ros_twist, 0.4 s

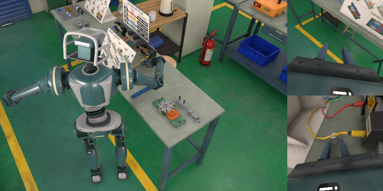R 573 -385 26, 56 63 -54, 74 -67 0, 27. L 388 234 105, 70 -42 -58, -52 -85 0, 44. Base. Camera -1108 -171 1467, 67 -9 -74, -11 -99 1

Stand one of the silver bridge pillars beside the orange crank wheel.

right_twist: {linear: {x: 0.020, y: 0.022, z: -0.005}, angular: {x: 0.00, y: 0.00, z: 0.00}}
right_gripper: {position: 0.027}
left_twist: {linear: {x: 0.000, y: 0.000, z: 0.000}, angular: {x: 0.00, y: 0.00, z: 0.00}}
left_gripper: {position: 0.044}
cmd_vel: {linear: {x: 0.000, y: 0.000}, angular: {z: 0.000}}
